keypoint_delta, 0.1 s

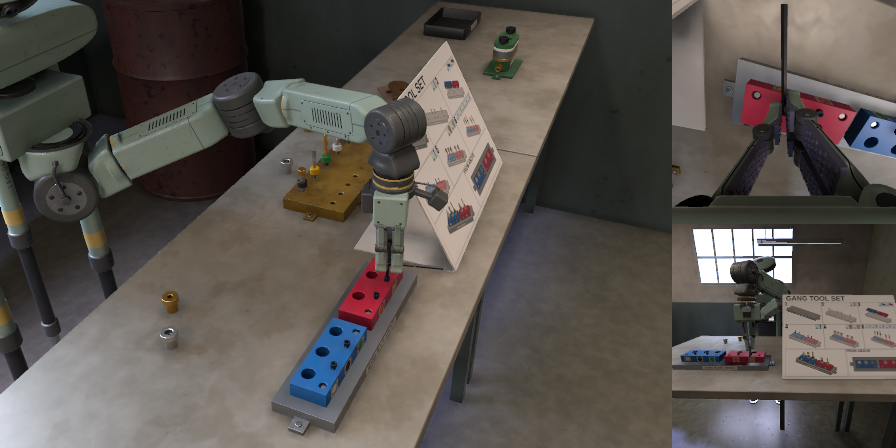R 81 674 881, 0 100 0, -16 0 -99, 4. Base. Camera 767, -1 56 83, 100 1 0

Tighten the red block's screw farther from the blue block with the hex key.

R500502498508500492491500510 B500500500
